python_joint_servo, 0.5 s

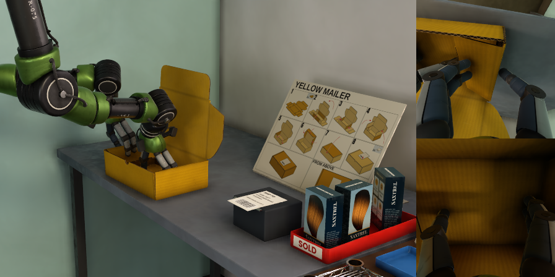R joints -14 5 75 40 -70 80, 513 -49 817, 23 1 -97, 15 -99 2, 126, tips 0 -76 145, 12 74 147, -12 75 146. L joints -28 -1 93 -35 -96 -56, 474 89 875, 30 -12 -95, -3 99 -14, 48, tips 0 33 145, 12 -34 147, -12 -31 146. Torso joints 755. Base. Camera -318 -1533 1398, 54 80 -27, 83 -56 0
right.servo_j([-0.246, 0.096, 1.315, 0.705, -1.215, 1.392])
right.gripper.move(0.126)
right.move_thumb(0.000, -0.076, 0.145)
right.move_index(0.012, 0.074, 0.147)
right.move_middle(-0.012, 0.075, 0.146)
left.servo_j([-0.486, -0.022, 1.629, -0.619, -1.667, -0.973])
left.gripper.move(0.048)
left.move_thumb(0.000, 0.033, 0.145)
left.move_index(0.012, -0.034, 0.147)
left.move_middle(-0.012, -0.031, 0.146)
torso.move(0.755)
base.move(0.000, 0.000, 0.000)

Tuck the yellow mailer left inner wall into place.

right.servo_j([-0.246, 0.098, 1.293, 0.707, -1.202, 1.382])
right.gripper.move(0.119)
right.move_thumb(0.000, -0.071, 0.147)
right.move_middle(-0.012, 0.065, 0.150)
left.servo_j([-0.541, 0.061, 1.371, -0.705, -1.664, -0.838])
left.move_middle(-0.012, -0.032, 0.146)
